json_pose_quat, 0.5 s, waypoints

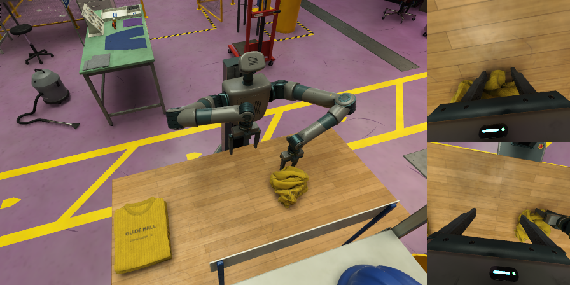R 487 -191 292, 0 0 -100, 0 100 0, 128. L 516 115 12, 0 0 -100, 0 100 0, 70. Base. Camera 1207 -523 1248, -64 15 -75, 28 96 -4
{"right": {"position": [0.487, -0.191, 0.292], "rotation": [0.001, 0.000, -1.000, 0.000], "gripper": 0.128}, "left": {"position": [0.516, 0.115, 0.012], "rotation": [0.001, 0.001, -1.000, -0.002], "gripper": 0.070}, "base": [0.000, 0.000, 0.000]}

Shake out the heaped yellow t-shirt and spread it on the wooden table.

{"right": {"position": [0.487, -0.190, 0.292]}, "left": {"rotation": [0.001, 0.000, -1.000, 0.000], "gripper": 0.042}, "base": [0.001, 0.000, 0.000]}
